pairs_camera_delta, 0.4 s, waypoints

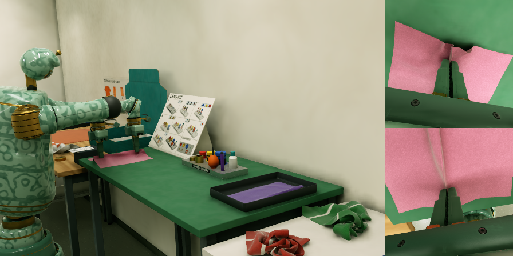R -418 124 2034, 5 98 17, 52 12 -84, 2. L -266 101 2117, 6 98 18, 53 12 -84, 2. Base. Camera 1336, -5 -98 -17

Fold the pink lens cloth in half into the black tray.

R: position x=-1 y=-21 z=-4 rotation rx=+0.0 ry=+0.0 rz=+0.1 grip=-2 | L: position x=-1 y=-21 z=-3 rotation rx=+0.0 ry=-0.1 rz=+0.0 grip=-2 | base forward=+0 left=+0 turn_left=+0.0
